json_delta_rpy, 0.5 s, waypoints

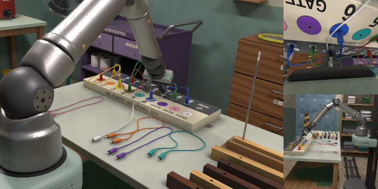R 747 162 72, 64 20 -74, -31 95 -1, 11. Camera -323 -643 573, 70 60 -37, 67 -74 6

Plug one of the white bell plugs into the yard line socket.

{"arm": {"position": {"x": -1.1, "y": -0.7, "z": -20.5}, "rotation": {"roll": 0.0, "pitch": 0.1, "yaw": 0.0}, "grip": 0.00}}
